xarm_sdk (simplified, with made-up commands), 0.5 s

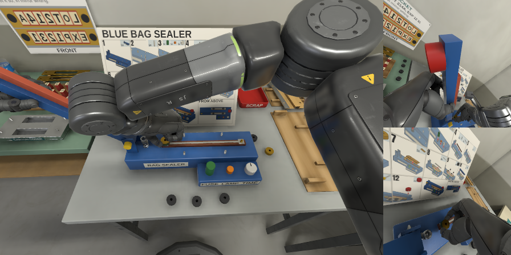R 426 46 88, 0 1 -100, 63 -78 -1, 8, tips 14 31 124, 16 64 125, 7 44 69, -10 40 62, -21 39 56. L 432 270 242, -3 -99 -17, -100 3 0, 16, tips 15 -25 124, 15 -66 126, 6 -45 62, -10 -43 55, -22 -41 51. Base. Head -4 40. Camera 166 -2 448, 64 -6 -77, -7 -100 2
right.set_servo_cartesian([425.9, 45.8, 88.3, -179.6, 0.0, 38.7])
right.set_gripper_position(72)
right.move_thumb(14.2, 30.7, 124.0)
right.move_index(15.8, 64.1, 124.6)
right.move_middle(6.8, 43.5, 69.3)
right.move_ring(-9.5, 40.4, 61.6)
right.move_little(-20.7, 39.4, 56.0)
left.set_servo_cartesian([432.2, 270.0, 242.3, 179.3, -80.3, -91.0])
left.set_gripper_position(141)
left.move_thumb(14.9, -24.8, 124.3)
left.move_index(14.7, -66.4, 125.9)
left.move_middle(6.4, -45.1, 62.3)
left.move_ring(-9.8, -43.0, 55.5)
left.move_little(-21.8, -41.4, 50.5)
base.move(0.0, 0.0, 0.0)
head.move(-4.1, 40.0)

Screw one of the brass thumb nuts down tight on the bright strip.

right.set_servo_cartesian([426.3, 45.3, 89.2, -179.7, -0.4, -30.6])
right.set_gripper_position(0)
right.move_thumb(15.9, 41.1, 121.3)
right.move_index(16.6, 55.6, 122.1)
right.move_middle(6.8, 43.6, 64.5)
right.move_ring(-10.4, 41.3, 57.2)
right.move_little(-21.0, 40.5, 52.7)
left.set_servo_cartesian([432.0, 269.6, 243.0, 179.2, -80.2, -91.0])
left.set_gripper_position(10)
left.move_thumb(17.5, -39.7, 120.5)
left.move_index(16.8, -50.8, 121.6)
left.move_middle(6.4, -45.2, 62.3)
left.move_ring(-9.9, -43.2, 55.1)
left.move_little(-21.4, -41.4, 50.6)
base.move(0.1, -0.1, 0.0)
